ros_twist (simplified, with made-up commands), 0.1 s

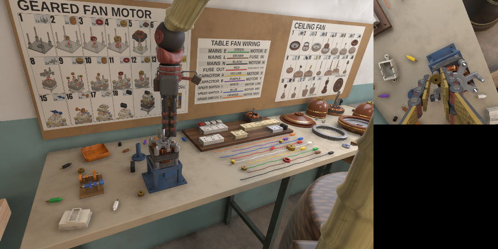R 435 418 170, 0 0 -100, -100 -2 0, 18. Camera -174 368 459, 91 -1 -41, 1 -100 4

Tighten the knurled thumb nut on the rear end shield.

twist: {linear: {x: -0.001, y: -0.003, z: 0.000}, angular: {x: -0.04, y: 0.00, z: -1.44}}
gripper: {position: 0.000}
